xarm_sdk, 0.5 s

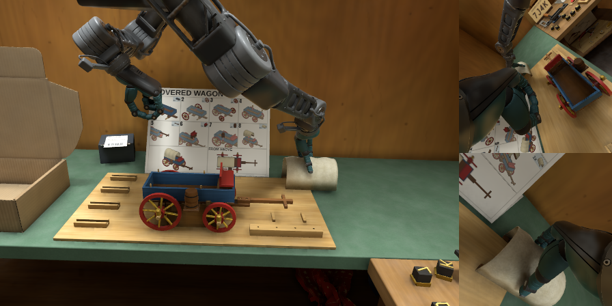R 400 217 898, 27 0 -96, -22 97 -6, 89, tips 14 -5 125, 21 99 126, 4 99 126, -12 105 122. L -13 -28 1068, -4 17 -98, -98 -22 1, 0, tips 17 -40 106, 20 -51 108, 7 -44 68, -10 -41 60. Base. Camera 372 -778 1308, -20 91 -37, 97 23 3
right.set_servo_cartesian([400.1, 216.7, 897.7, -176.4, 15.0, -166.5])
right.set_gripper_position(786)
right.move_thumb(14.4, -4.8, 125.1)
right.move_index(21.1, 98.9, 126.3)
right.move_middle(3.7, 99.2, 126.1)
right.move_ring(-12.3, 105.1, 121.9)
left.set_servo_cartesian([-12.8, -28.0, 1067.6, 179.6, 10.0, -77.4])
left.set_gripper_position(0)
left.move_thumb(16.5, -39.8, 105.5)
left.move_index(20.2, -51.0, 107.7)
left.move_middle(6.7, -44.1, 67.7)
left.move_ring(-10.3, -41.5, 60.4)
base.move(0.0, 0.0, 0.0)

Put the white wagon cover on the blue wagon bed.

right.set_servo_cartesian([402.8, 218.7, 872.2, -176.8, 14.7, -166.6])
right.set_gripper_position(850)
right.move_thumb(14.4, -22.6, 117.8)
right.move_index(21.1, 116.1, 117.4)
right.move_middle(3.7, 115.5, 120.2)
right.move_ring(-12.3, 116.2, 115.9)
left.set_servo_cartesian([-12.9, -28.0, 1067.6, 179.6, 10.0, -77.4])
left.set_gripper_position(4)
left.move_thumb(17.9, -41.7, 104.9)
left.move_index(20.3, -49.2, 106.8)
left.move_middle(6.6, -44.1, 67.8)
left.move_ring(-10.3, -41.4, 59.8)
